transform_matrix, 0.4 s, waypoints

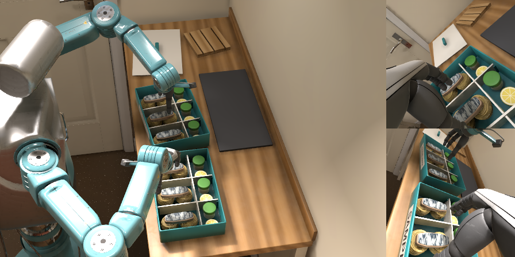R 414 -212 133, 0 0 -100, 63 77 0, 96, tips 15 -11 123, 21 105 125, 4 104 125. L 509 121 120, 0 0 -100, -7 -100 0, 82, tips 15 2 124, 21 -95 125, 4 -95 125. Base. Camera 166 -1216 1386, 22 67 -71, 95 -31 0
right matrix: -0.775 0.632 0.002 0.414 0.632 0.775 -0.001 -0.212 -0.002 0.000 -1.000 0.133; gripper: 0.096; thumb: 0.015 -0.011 0.123; index: 0.021 0.105 0.125; middle: 0.004 0.104 0.125
left matrix: 0.998 -0.071 0.002 0.509 -0.071 -0.998 -0.003 0.121 0.002 0.003 -1.000 0.120; gripper: 0.082; thumb: 0.015 0.002 0.124; index: 0.021 -0.095 0.125; middle: 0.004 -0.095 0.125
base: 0.000 0.000 0.000

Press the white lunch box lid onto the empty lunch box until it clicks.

right matrix: -0.774 0.633 0.002 0.415 0.633 0.774 -0.003 -0.212 -0.003 -0.001 -1.000 0.133; index: 0.021 0.105 0.124
left matrix: 0.992 -0.129 0.002 0.537 -0.129 -0.992 -0.002 0.264 0.003 0.002 -1.000 0.101; thumb: 0.015 0.001 0.124; middle: 0.004 -0.096 0.125
